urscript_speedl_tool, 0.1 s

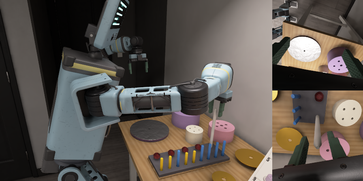R 379 400 820, 0 100 1, -57 0 82, 40. L 15 304 1293, 6 99 -15, 93 0 36, 110. Base. Camera 1478, 0 33 95, 100 1 0

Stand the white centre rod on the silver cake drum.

speedl(in_tool([0.000, -0.001, 0.042, 0.00, 0.00, 0.00]), a=5) # right
rq_move(162) # right
speedl(in_tool([0.000, 0.000, 0.000, 0.00, 0.00, 0.00]), a=5) # left
rq_move(0) # left
set_base([0.000, 0.000, 0.00])
